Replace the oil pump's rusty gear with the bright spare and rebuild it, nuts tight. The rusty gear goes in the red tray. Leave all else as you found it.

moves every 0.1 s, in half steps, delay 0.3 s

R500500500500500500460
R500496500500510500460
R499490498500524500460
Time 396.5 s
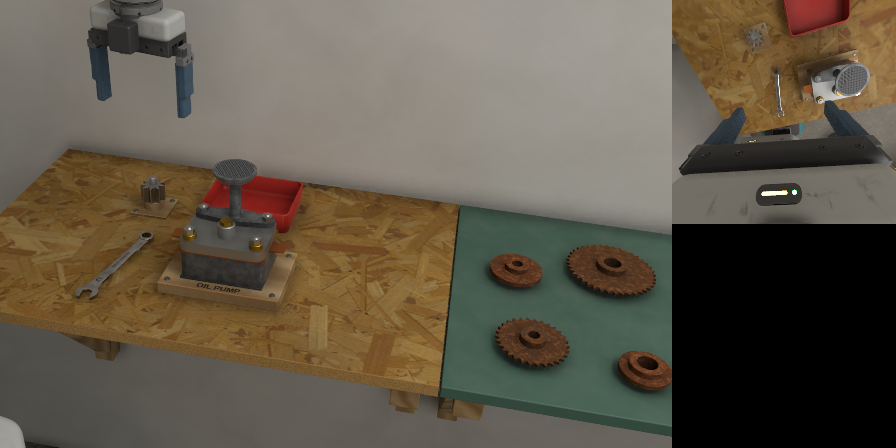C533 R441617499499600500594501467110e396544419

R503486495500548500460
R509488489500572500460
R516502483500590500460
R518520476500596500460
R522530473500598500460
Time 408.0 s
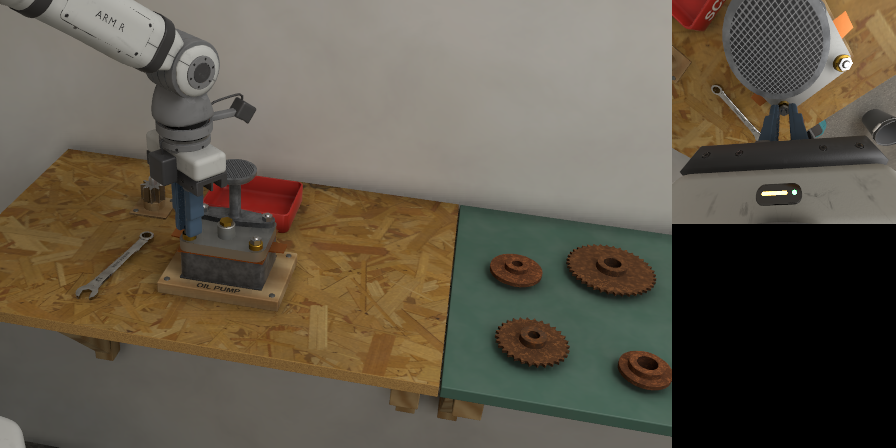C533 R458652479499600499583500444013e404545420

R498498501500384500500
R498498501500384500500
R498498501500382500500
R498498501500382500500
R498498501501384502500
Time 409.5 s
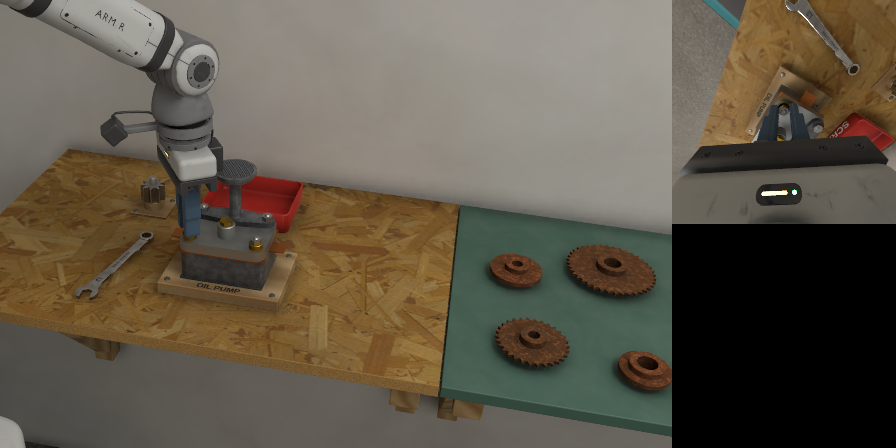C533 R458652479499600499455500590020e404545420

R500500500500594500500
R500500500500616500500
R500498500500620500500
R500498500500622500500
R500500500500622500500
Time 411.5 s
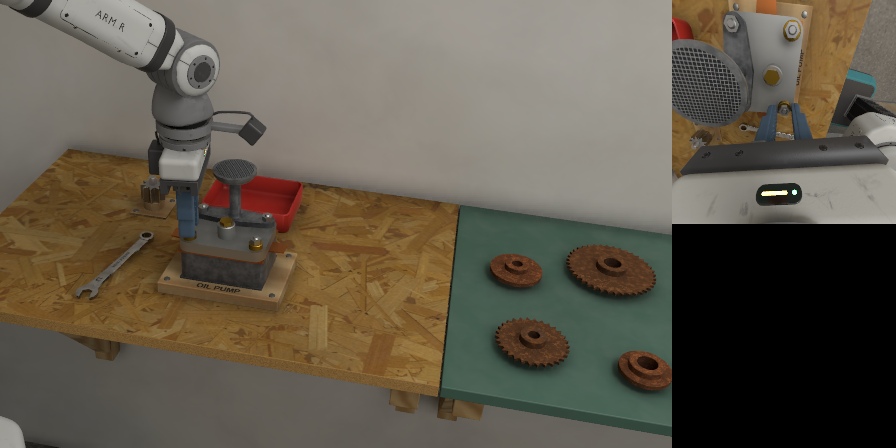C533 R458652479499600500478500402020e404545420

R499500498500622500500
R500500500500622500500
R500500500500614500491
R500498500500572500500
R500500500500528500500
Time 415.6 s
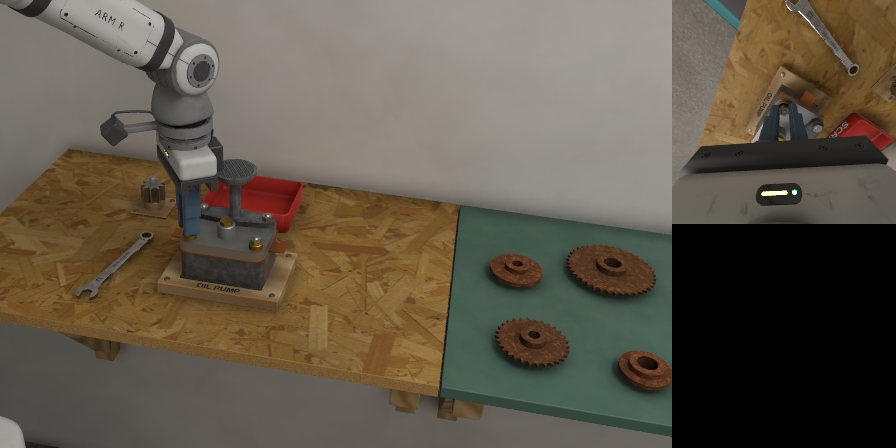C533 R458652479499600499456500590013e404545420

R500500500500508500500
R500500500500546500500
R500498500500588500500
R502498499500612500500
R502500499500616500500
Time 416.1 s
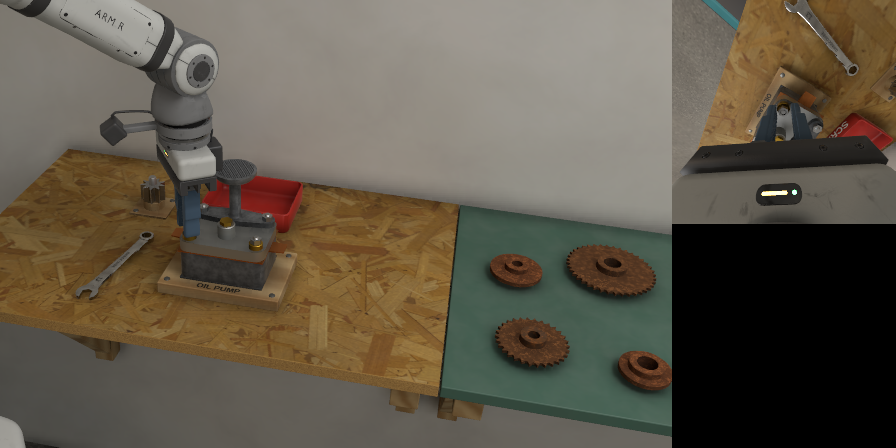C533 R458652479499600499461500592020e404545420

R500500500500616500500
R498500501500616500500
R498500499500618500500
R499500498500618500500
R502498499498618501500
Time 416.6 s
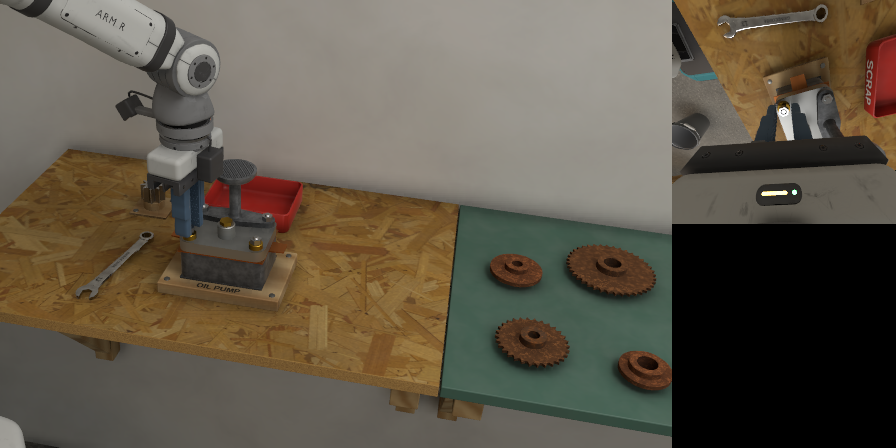C533 R458652479499600500555501583020e404545420

R500498500498616501500
R500500500500616500500
R500500500500616500500
R500500500500618500500
R500500500500618500500
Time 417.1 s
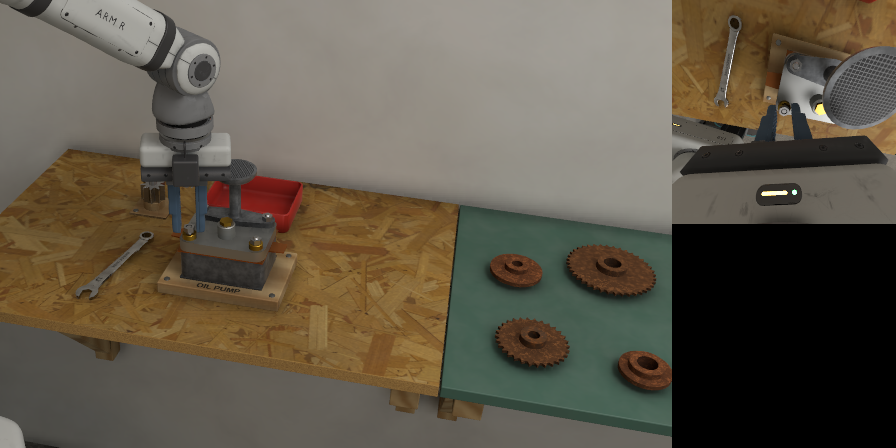C533 R458652479499600499600501494020e404545420

R500500500500616500500
R500500500500616500500
R500500500500618500500
R500500500500618500500
R500498500500616500500
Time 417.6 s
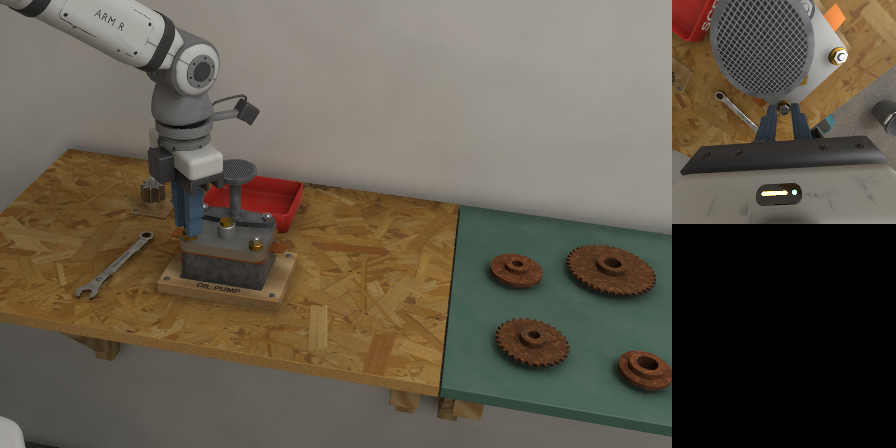C533 R458652479499600500544500410020e404545420

R500500500500608500491
R500500500500570500500
R500500500500528500500
hold
R500500500500500500500
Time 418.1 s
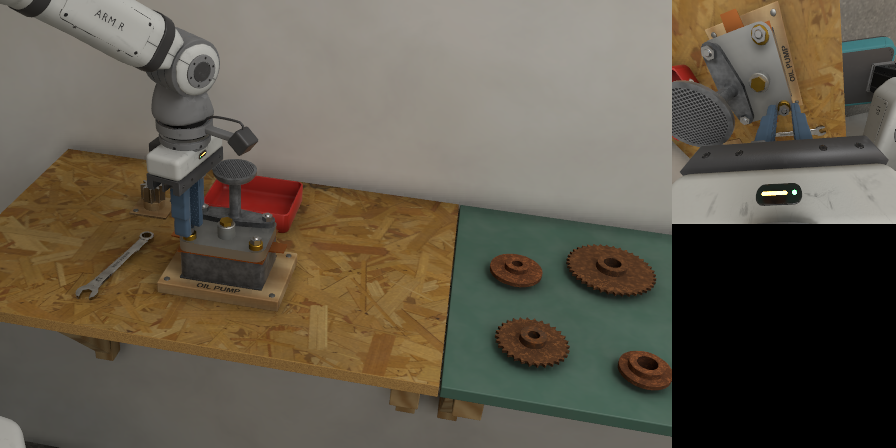C533 R458652479499600500449499414015e404545420

hold
hold
R500498500500452500500
R500498500500406500500
R500498500500384500500
R500498500500382500500
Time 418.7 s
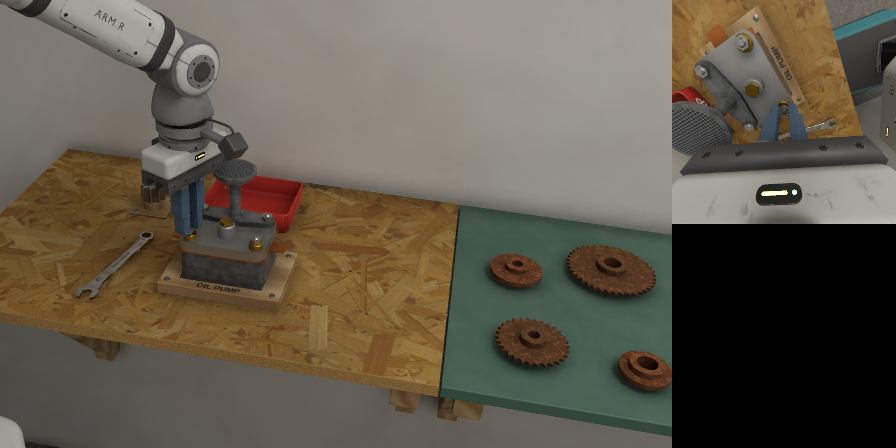C533 R458652479499600500454499411013e404545420

R500498500500380500500
R500498500500382500500
R500498500500382500500
R500498500500382500500
R500498500500382500500
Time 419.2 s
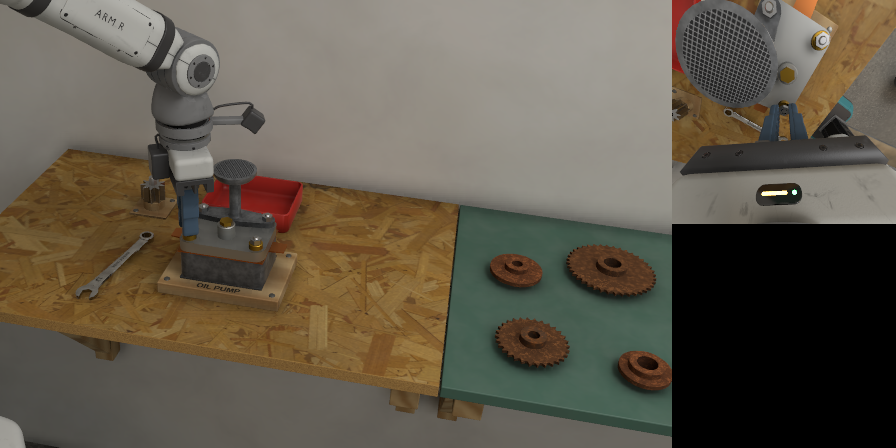C533 R458652479499600500554500416013e404545420

R500498500500382500500
R498498501500380500500
R498498501500380500500
R498498501501382502500
R498498501501382502500
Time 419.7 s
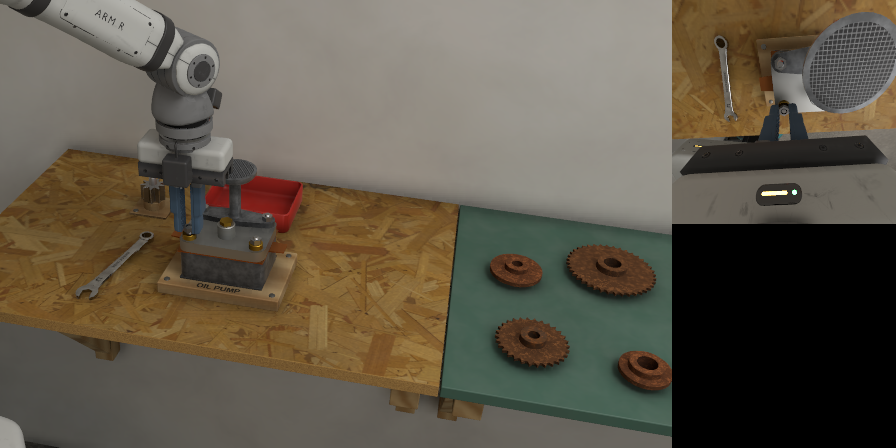C533 R458652479499600499600501507013e404545420

R498498501500382500500
R498498501500382500500
R498498501500382500500
R498500501501388502500
R498500501500428500500
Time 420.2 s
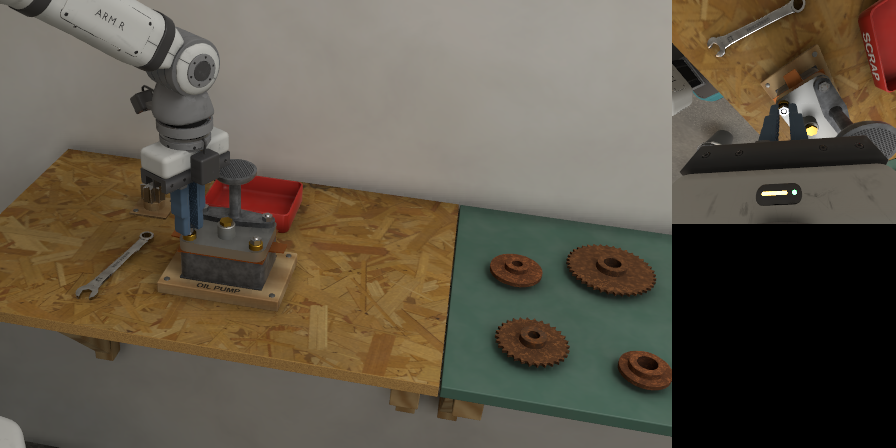C533 R458651479499600499543501590013e404545420

R498500501500472500500
R498492501
R498486501
R498480501
R500482500
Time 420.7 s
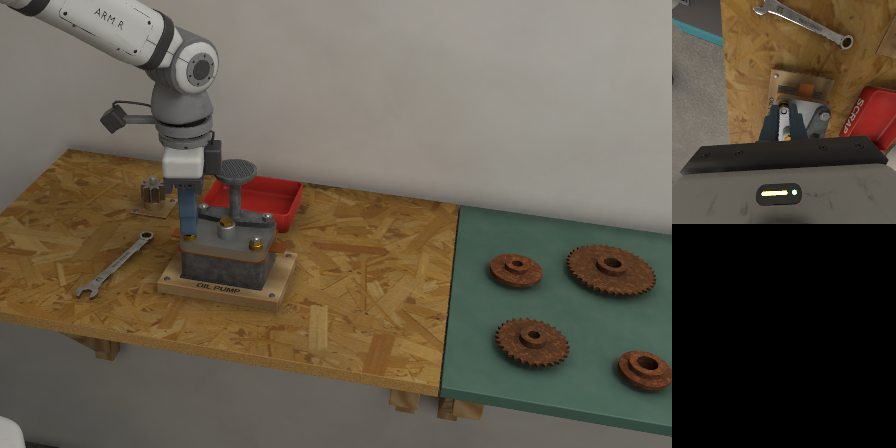C533 R458651479500600499491501600013e403545420

R502488499
hold
hold
hold
R499486498
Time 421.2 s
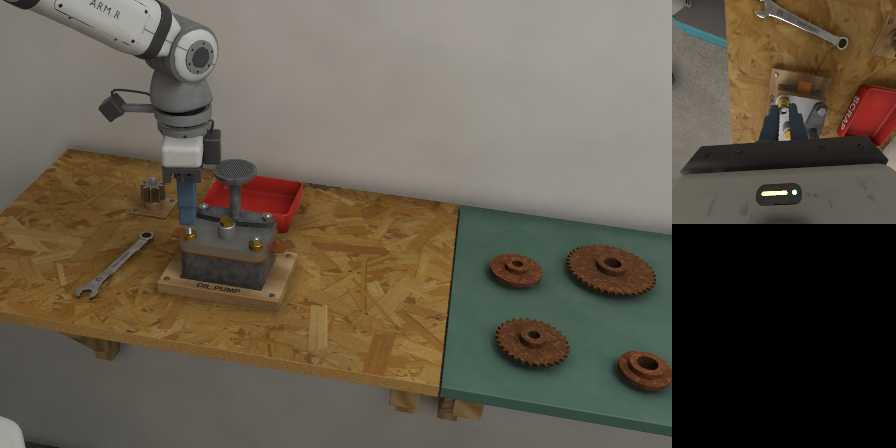C533 R458648479499600499491501600013e402545418

R500480492
R504504470
R510542445
R512566432
R512572430
R510574433
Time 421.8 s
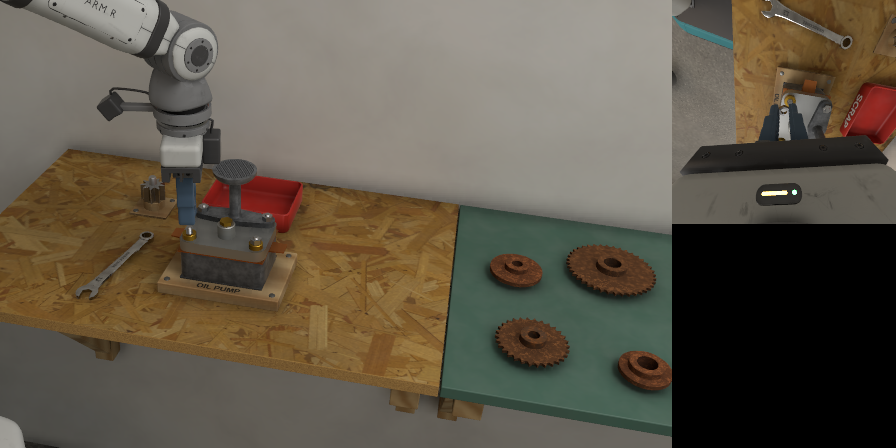C533 R459649473499600500492500600013e401544416

R510574439
R507566459
R504554478
R502538493
R499528498500500500509
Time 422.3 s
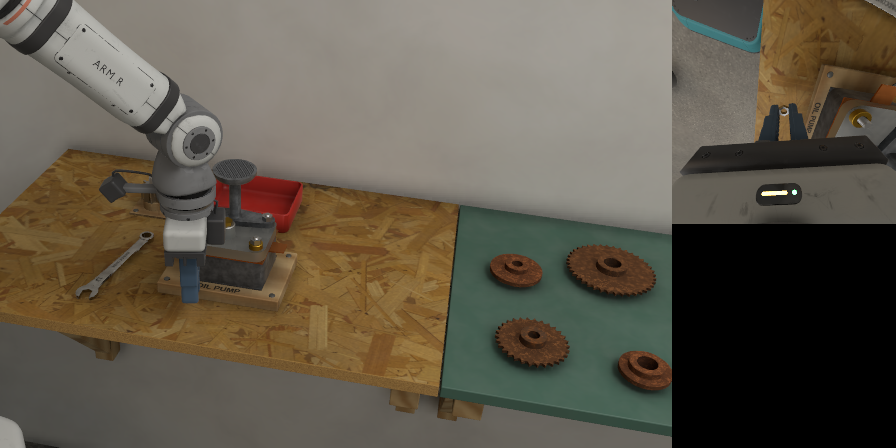C533 R462668457499600500492500600013e407545417

R500514500
hold
hold
hold
hold
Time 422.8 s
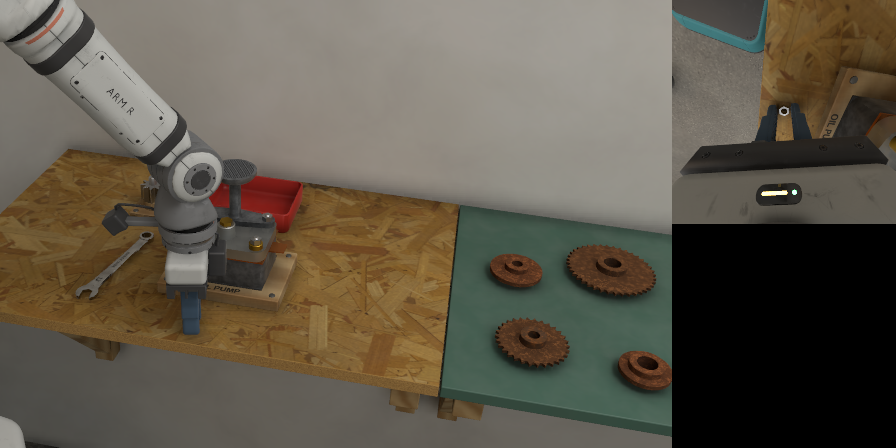C533 R462674456499600500492500600022e411547419

R500486500500506500500
R500474500500518500500
R501464502499550498500
R501460504499582496500
R500458506501600496500
R498460509501604496500
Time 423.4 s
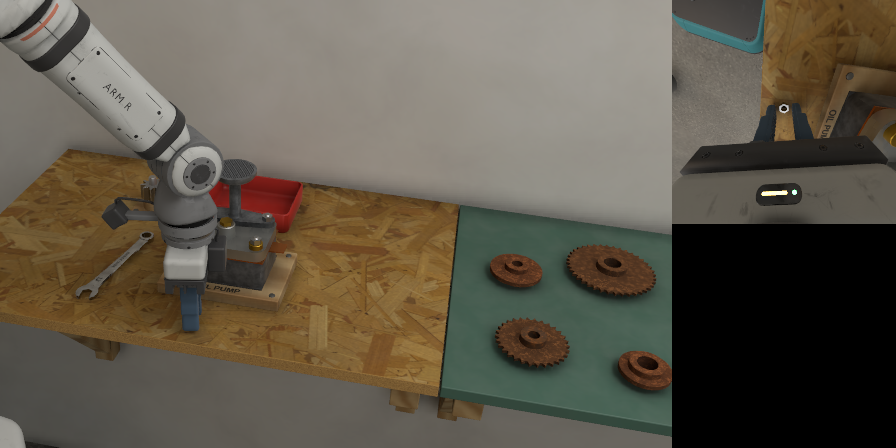C533 R462671456499600500501500600022e408546417

R499462511501604496500
R500464515503604495500
R498466517505604495500
R497468519505604496500
R498470523505604496500
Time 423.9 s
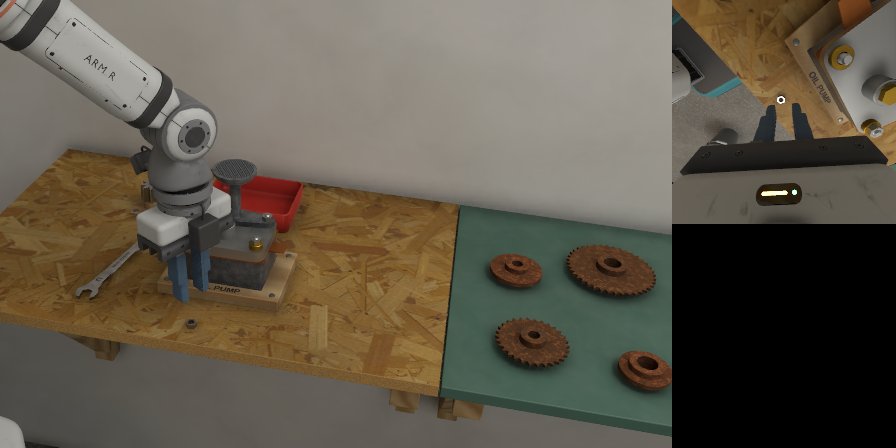C533 R462660459503600499578499562022e402544413

R499472525505604496500
R498474530507606494500
R496474532507606494500
R495478535509604495500
R496480538509604495500
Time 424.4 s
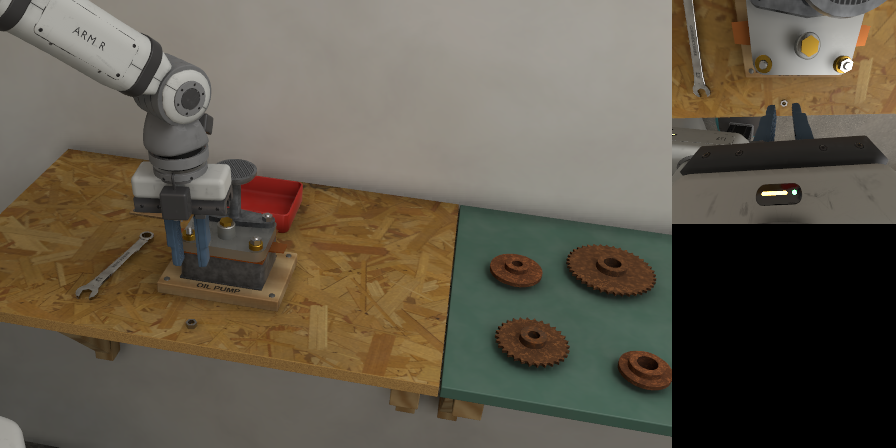C533 R462653464506600498596494474022e399543413

R497480540511604495500
R495480543511604493500
R495482541511604495500
R495482541513604494500
R497482540513604494500
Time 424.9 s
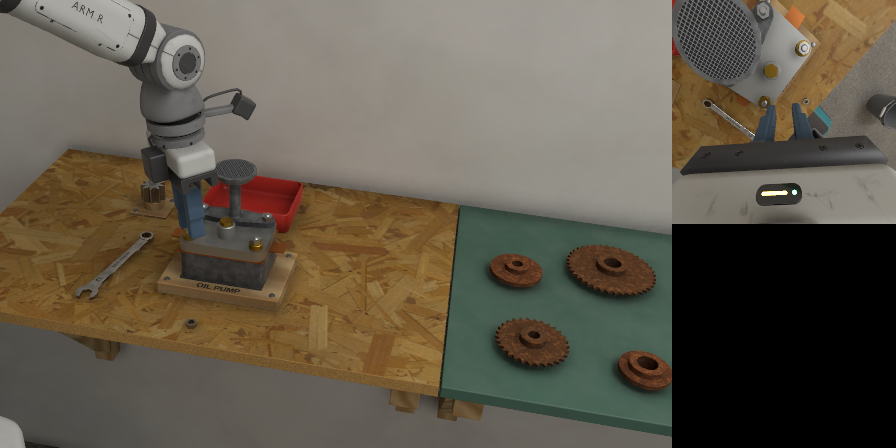C533 R460647474510600498536495407022e399544415

R495482541513604494500
R495482543515604494500
R495482541514602492500
R496482538516602491500
R497488536517604493500
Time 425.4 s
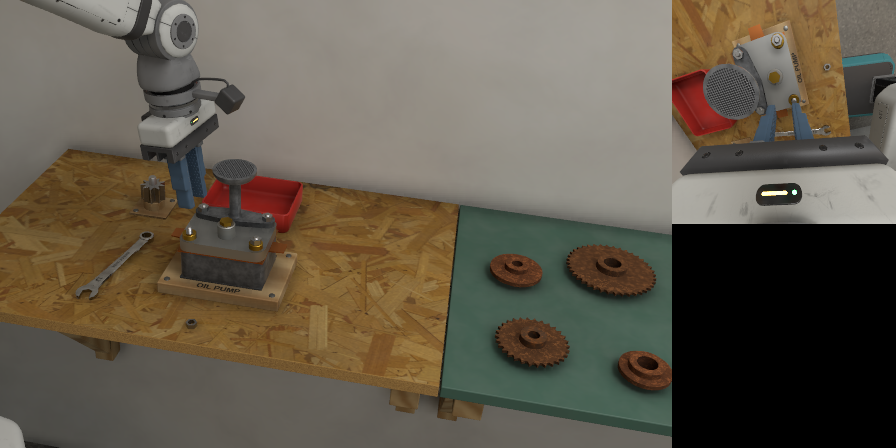C533 R459642485513599497446504416022e400545419

R501504525517602493500
R502518516517596493500
R506526507513568494500
R506528500508536498500
R504518499
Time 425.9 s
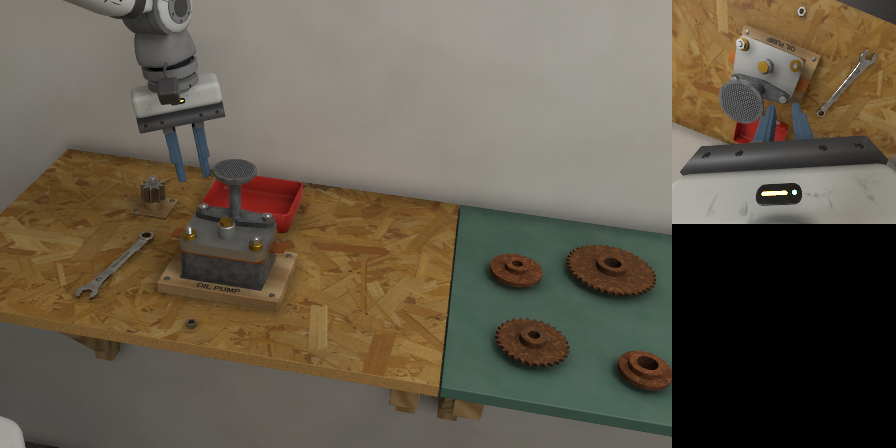C533 R458641493517598496402517492022e401546424

hold
R500500500500500500500
hold
R502502499
R502514499
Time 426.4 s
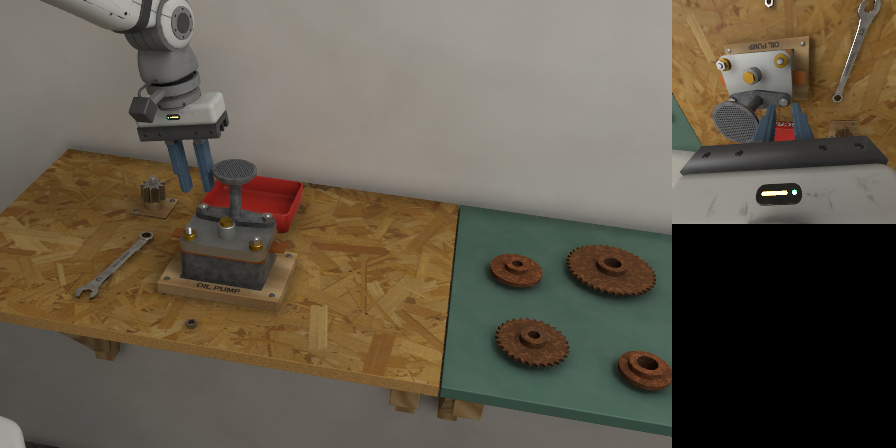C533 R459645494518598496403518517022e403546425

R506530498500502500500
R506536498
R506532498
R502518499
hold
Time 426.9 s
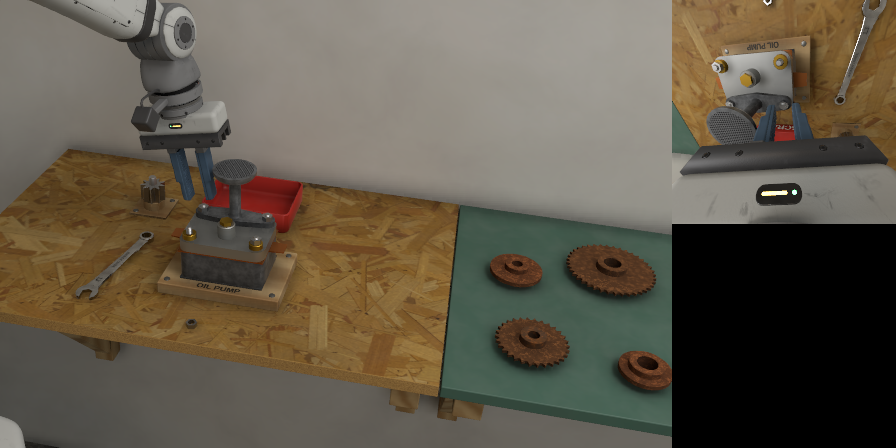C533 R460650494518598496403518518022e404547428

hold
R500498500500500500478
hold
R500500500
hold
hold
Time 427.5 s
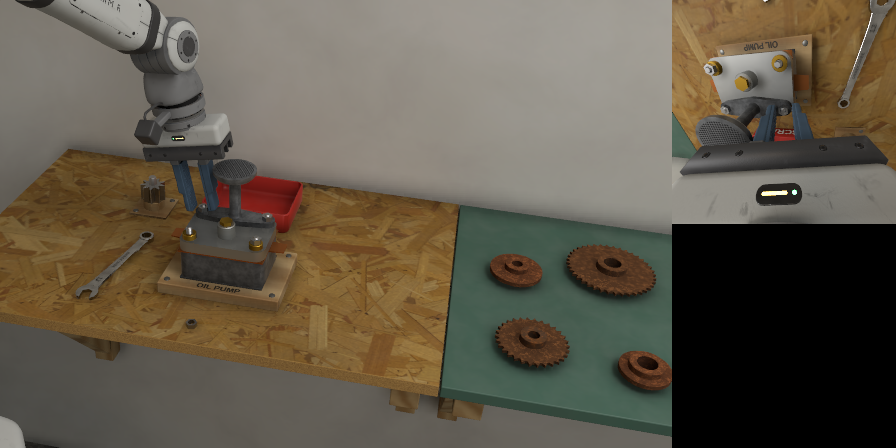C533 R461652494518598496403518518018e405548429

hold
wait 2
R500500500492454500500
R500500500484408502500
R500500500478386504500
R500502500478386504500
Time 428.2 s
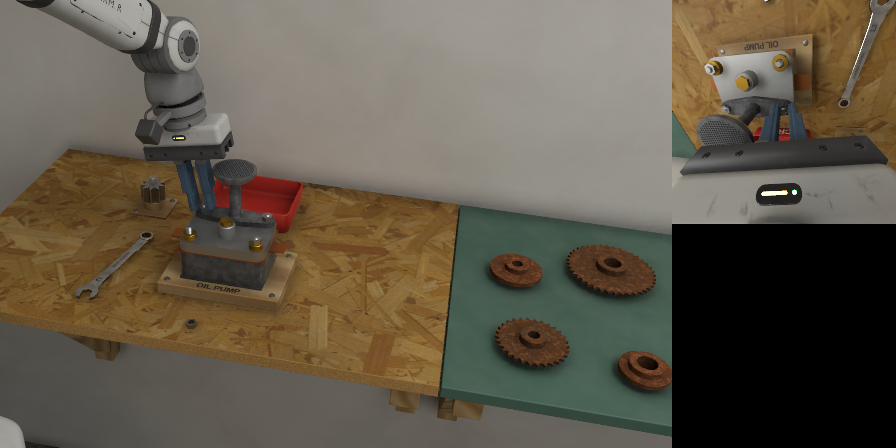C533 R461652494518598496402518507012e405548428

R500502500478386502500
R500502500478386502500
R500502500478384504500
R500502500478384504500
R500502500476386504500
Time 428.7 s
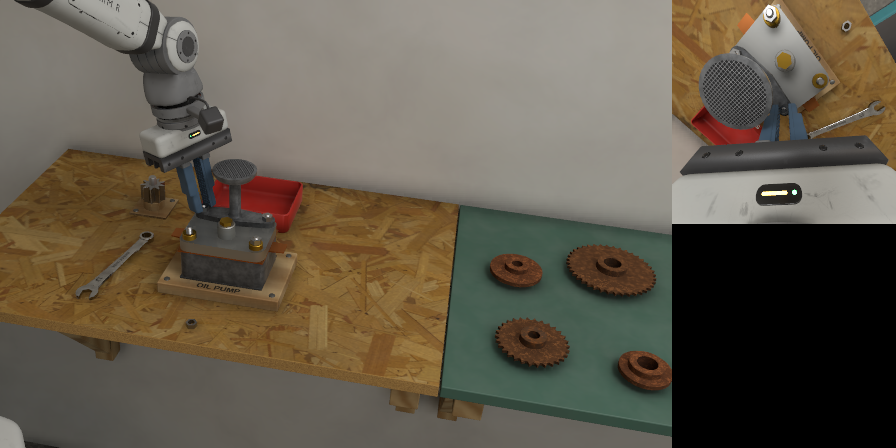C533 R461652494518598497444508418012e405547428

R500502500476386504500
R501500502476386504500
R501500502478384504500
R501500502478384502500
R501500502478384502500
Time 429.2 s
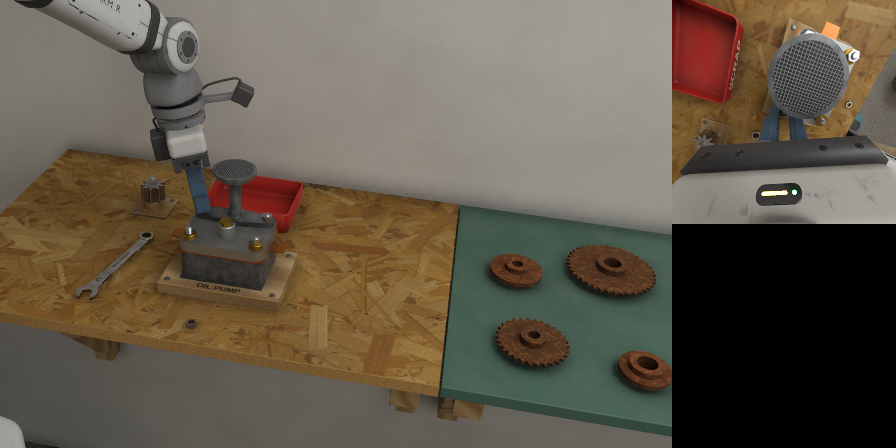C533 R461652493517598497542490410012e405547428

R501500502478386502500
R501502502478386502500
R499502502478384502500
R499502502478384502500
R499502502478386502500
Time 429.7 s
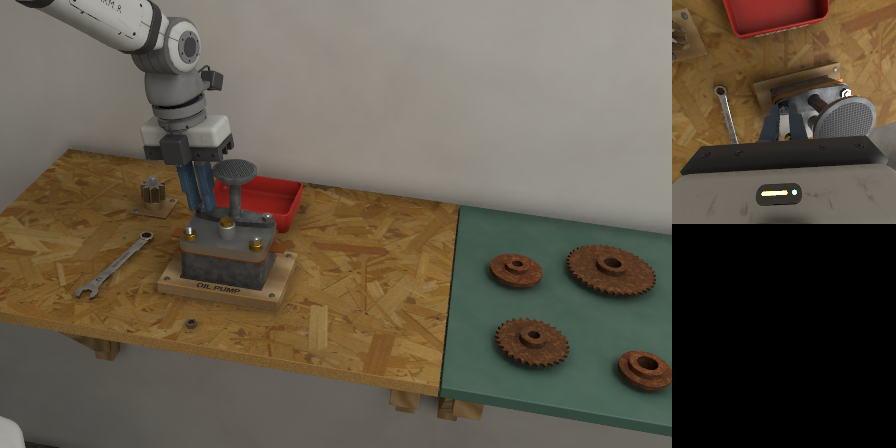C533 R461652493517599497598483492012e405547428

R499502502478386504500
R499502502478384504500
R499502502478384504500
R498502501478386504500
R498502501478386504500
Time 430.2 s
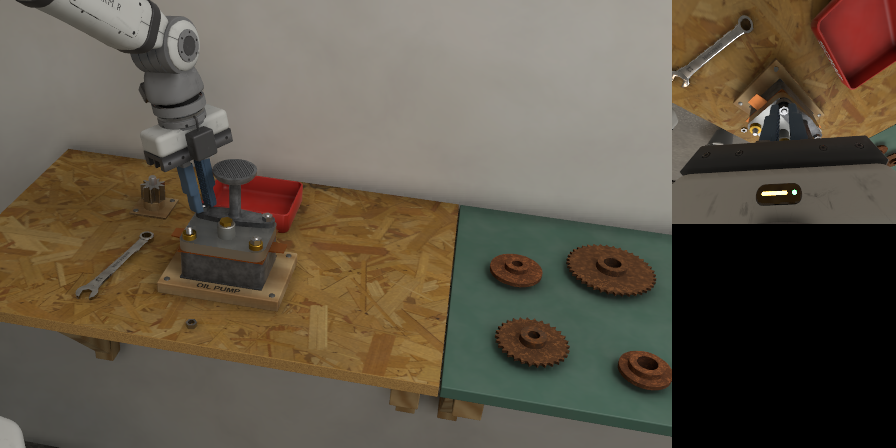C533 R461652493518598496556493582012e405548428

R498502501478384504500
R498502501476388504500
R498502501480408503500
R498502501484434502510
R498502501492464500508
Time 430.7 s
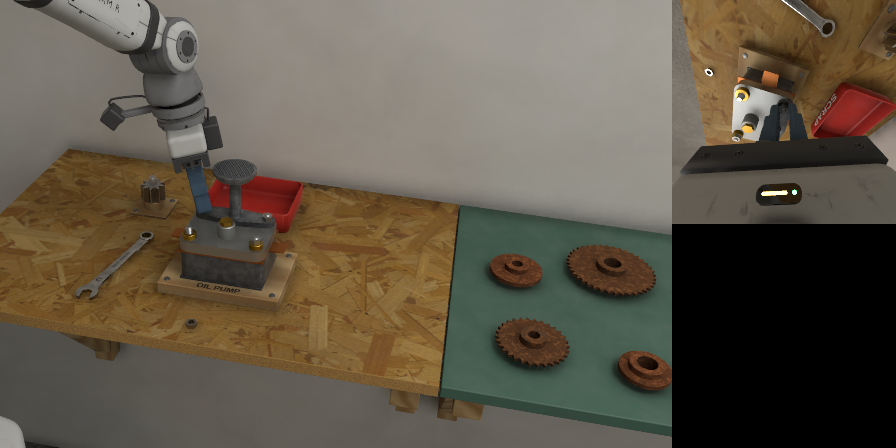C533 R461652494518598497459510591012e405547428

R498502501496486501500
hold
R502500499500508500500
R500500500508548498500
R500498500516592498500
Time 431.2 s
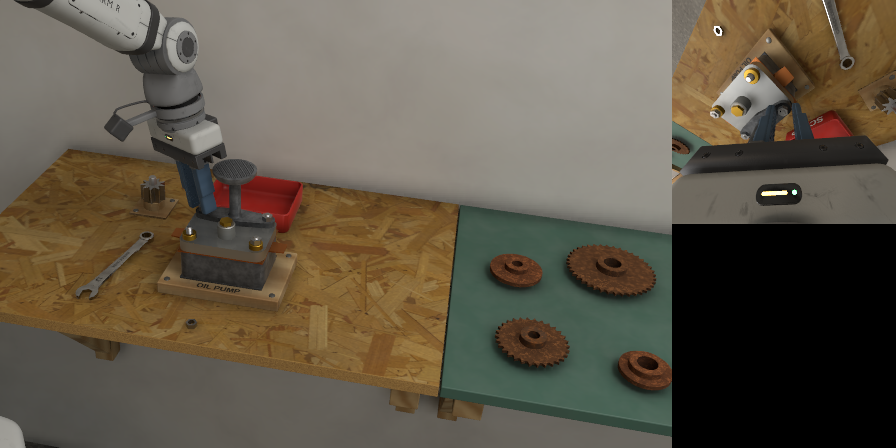C533 R461652494518598497433515572022e405548428

R499498498522614496500
R500500500522620496500
R500500500522620496500
R500500500522620496500
R500500500524620496500
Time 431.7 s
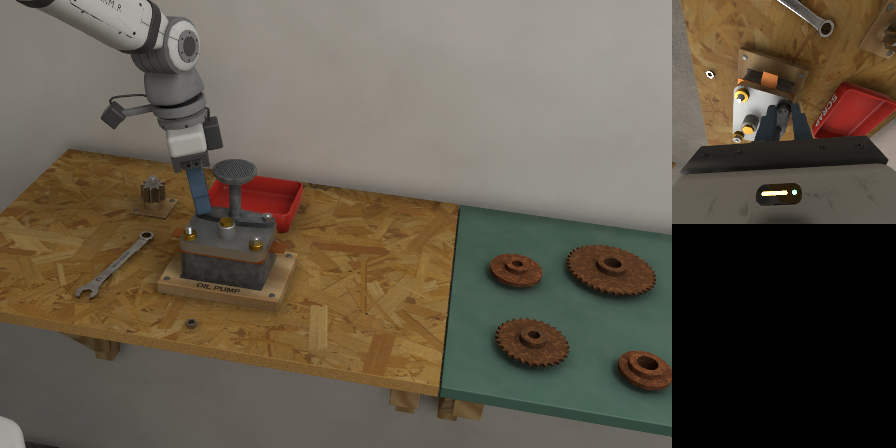C533 R461652494518598496501504600020e405548429

R500500500524620496500
R500500500522620496500
R500498500522620496500
R500498500522620496500
R500500500522620496500
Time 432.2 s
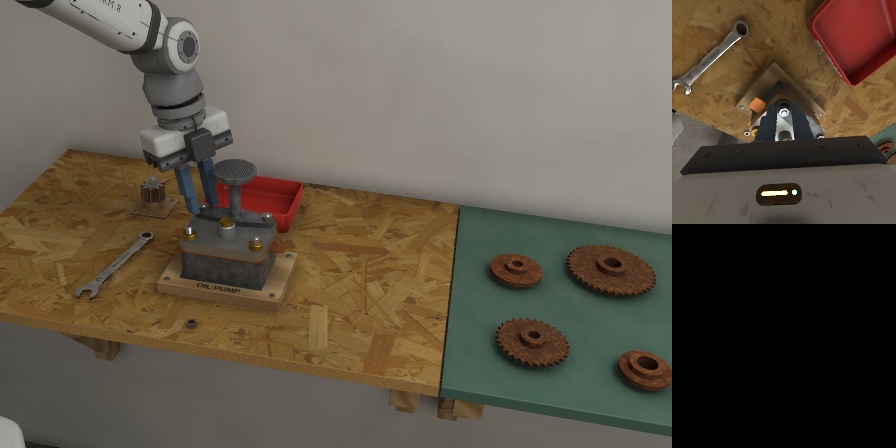C533 R461652494518598496588486546020e405548429

R500500500522620496500
R500500500522618496500
R499498498524618496500
R500500500524620496500
R500500500524620496500
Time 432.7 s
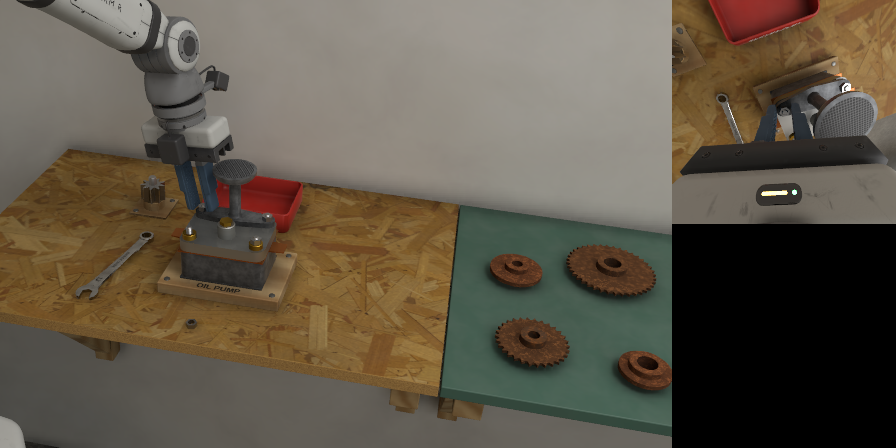C533 R461652494518598496580483443020e405548429

R500500500522620496500
R500498500522620496500
R500498500524620496500
R500500500524620496500
R499500498524620496500
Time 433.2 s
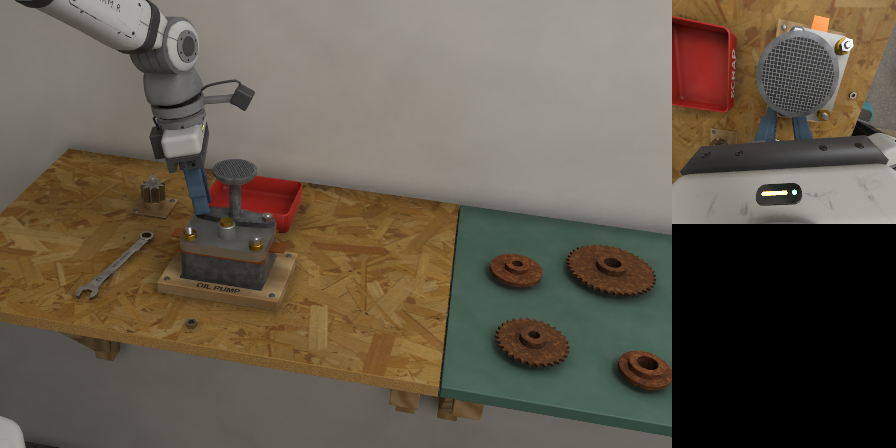C533 R461652494518598496486499401020e405548429

R500500500522620498500
R500500500522610496490
R500500500514572498500
hold
hold
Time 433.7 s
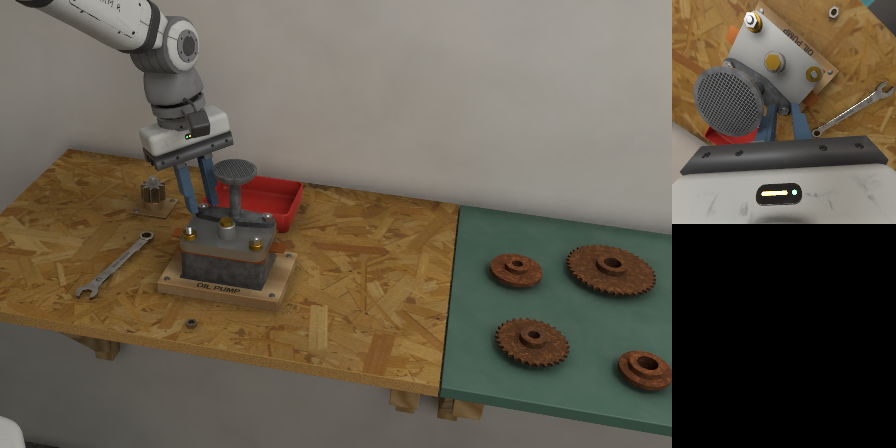C533 R461652494518598496408515464019e405548428

hold
hold
R500498500492454500500
R500498500482410503500
R500498500478388504500
R500500500478386504500
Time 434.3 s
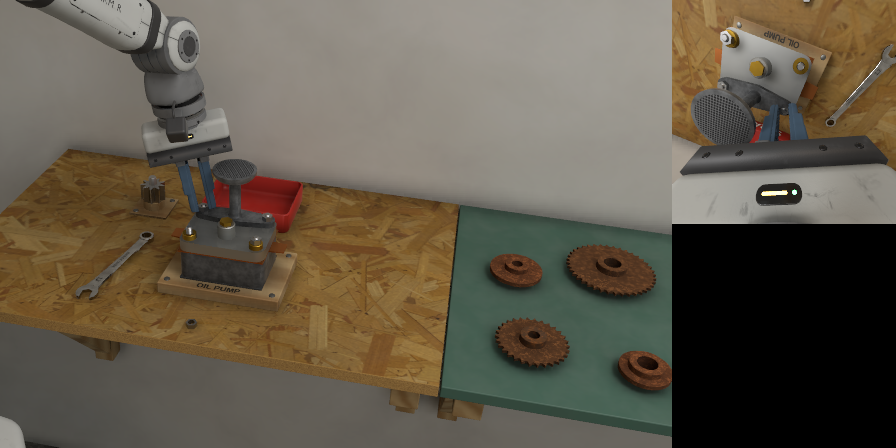C533 R461652494518598497407515466013e405547428

R500500500480384503500
R500500500478384504500
R500500500478384504500
R500500500478386504500
R500500500478386504500
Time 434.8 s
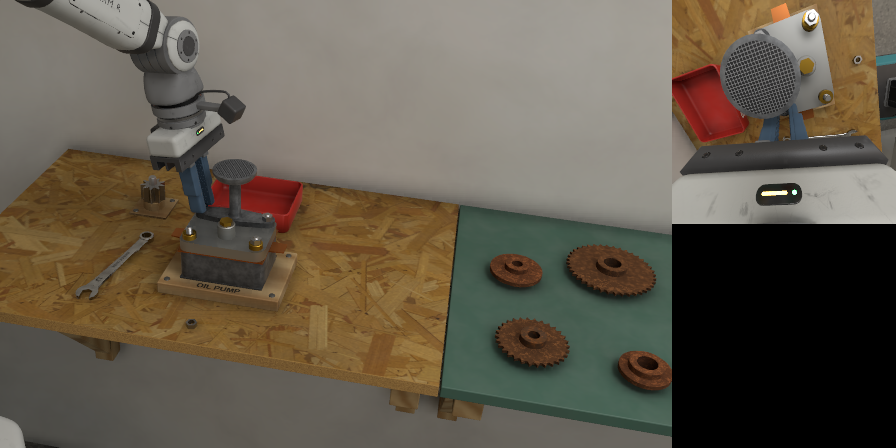C533 R461652494518598497481500402013e405547428

R501500502478384504500
R501500502478384504500
R501500502478386504500
R501500502478386502500
R499500502478384504500
